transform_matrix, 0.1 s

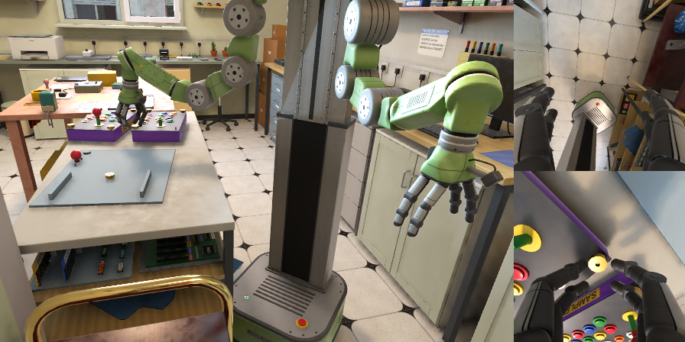R 176 -670 74, -2 -13 -99, 99 -14 0, 33, tips 19 -25 147, 18 25 147, -18 25 146, -18 -25 146. L 417 461 139, 0 0 -100, 79 -62 0, 126, tips 18 74 147, 18 -74 147, -18 -74 147, -18 74 147. Base. Camera 1109 442 494, -80 -45 -41, -50 86 3
right matrix: 0.137 0.990 -0.016 0.176 0.981 -0.138 -0.134 -0.670 -0.135 0.003 -0.991 0.074; gripper: 0.033; thumb: 0.019 -0.025 0.147; index: 0.018 0.025 0.147; middle: -0.018 0.025 0.146; ring: -0.018 -0.025 0.146
left matrix: 0.616 0.788 -0.001 0.417 0.788 -0.616 0.000 0.461 -0.001 -0.001 -1.000 0.139; gripper: 0.126; thumb: 0.018 0.074 0.147; index: 0.018 -0.074 0.147; middle: -0.018 -0.074 0.147; ring: -0.018 0.074 0.147
base: 0.000 0.000 0.000

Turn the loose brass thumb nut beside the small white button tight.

right matrix: -0.355 0.934 0.053 0.184 0.925 0.358 -0.126 -0.669 -0.137 0.004 -0.991 0.075; gripper: 0.034
left matrix: 0.616 0.788 -0.001 0.417 0.788 -0.616 -0.002 0.461 -0.002 0.000 -1.000 0.139
